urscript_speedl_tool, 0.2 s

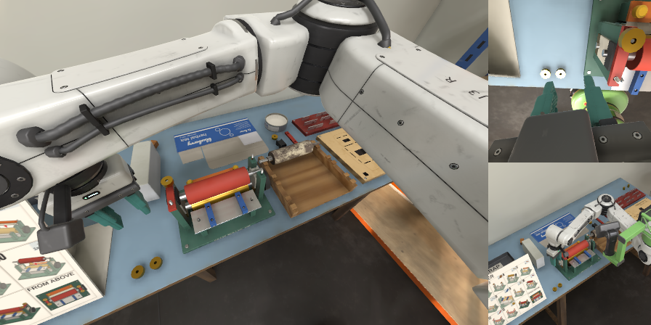R -218 302 127, 0 100 0, 80 0 59, 39. Base. Head -25 50. Camera 474, 0 76 64, 100 0 0

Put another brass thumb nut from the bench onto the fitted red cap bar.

speedl(in_tool([-0.065, -0.149, 0.117, 0.00, 0.00, -2.03]), a=5)
rq_move(149)
set_base([0.000, 0.000, 0.00])
set_head([0.00, 0.00])
